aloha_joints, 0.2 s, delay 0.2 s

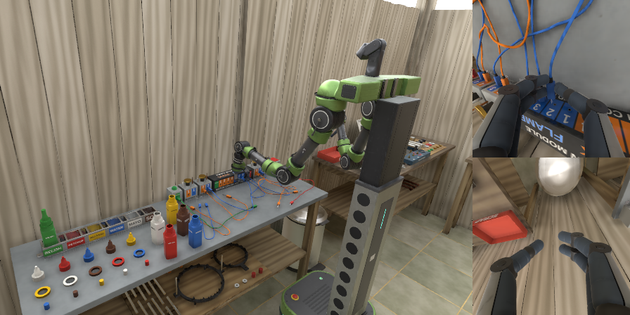R joints 25 12 131 -36 -104 -115, 484 -460 270, 43 -11 -90, 19 98 -3, 23, tips 0 -21 146, 12 19 147, -12 19 147. L joints 6 20 84 -11 -97 -103, 603 229 60, 3 -48 -88, 13 87 -47, 6, tips 0 12 143, 12 -11 146, -12 -11 146. Torso joints 698. Base. Camera -673 1376 902, 71 -60 -38, -63 -78 5
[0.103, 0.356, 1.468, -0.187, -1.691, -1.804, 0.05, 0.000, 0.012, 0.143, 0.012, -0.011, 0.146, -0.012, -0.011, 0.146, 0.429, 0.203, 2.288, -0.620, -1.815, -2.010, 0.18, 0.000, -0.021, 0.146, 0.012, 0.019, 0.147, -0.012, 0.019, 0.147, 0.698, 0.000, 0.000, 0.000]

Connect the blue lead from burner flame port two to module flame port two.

[0.102, 0.365, 1.415, -0.187, -1.643, -1.791, 0.00, 0.000, -0.004, 0.136, 0.012, 0.003, 0.140, -0.012, 0.004, 0.139, 0.429, 0.203, 2.288, -0.621, -1.815, -2.010, 0.18, 0.000, -0.021, 0.146, 0.012, 0.020, 0.147, -0.012, 0.019, 0.147, 0.698, 0.000, 0.000, 0.000]
